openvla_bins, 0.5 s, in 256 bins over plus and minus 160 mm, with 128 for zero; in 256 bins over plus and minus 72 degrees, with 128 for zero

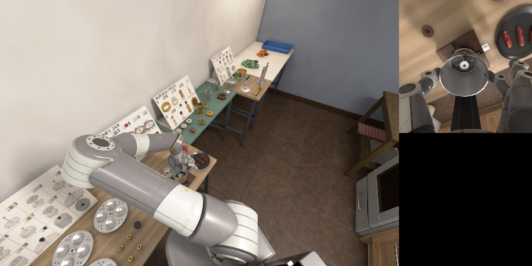R -116 223 958, 1 67 74, 91 -31 27, 90, tips 0 -60 176, 30 98 175, 0 53 178, -30 94 176. Base. Camera 976, 0 -67 -74

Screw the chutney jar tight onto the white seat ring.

127 130 127 128 191 197 125 128 128 128 128 128 128 128 128 128 128 128 128 128 128 128
